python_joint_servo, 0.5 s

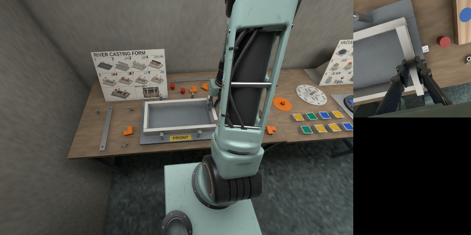R joints -2 28 -21 122 19 33 -32, 415 -109 951, -1 1 -100, -1 -100 -1, 17. Torso joints 430. Base. Head -5 58. Camera -11 129 1552, 53 -5 -85, -9 -100 0
arm.servo_j([-0.041, 0.491, -0.372, 2.131, 0.329, 0.584, -0.564])
arm.gripper.move(0.017)
torso.move(0.430)
base.move(0.000, 0.000, 0.000)
head.move(-0.086, 1.011)

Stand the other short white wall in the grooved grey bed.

arm.servo_j([-0.009, 0.584, -0.337, 2.135, 0.411, 0.494, -0.637])
arm.gripper.move(0.000)
